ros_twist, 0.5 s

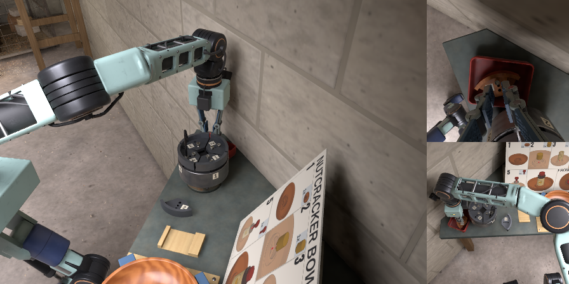R 525 357 58, 0 1 -100, 99 -15 0, 17. Base. Camera 670 -415 674, -14 77 -62, 99 16 -1

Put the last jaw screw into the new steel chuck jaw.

twist: {linear: {x: -0.001, y: 0.000, z: -0.039}, angular: {x: 0.00, y: 0.00, z: 0.00}}
gripper: {position: 0.017}
cmd_vel: {linear: {x: 0.000, y: 0.000}, angular: {z: 0.000}}
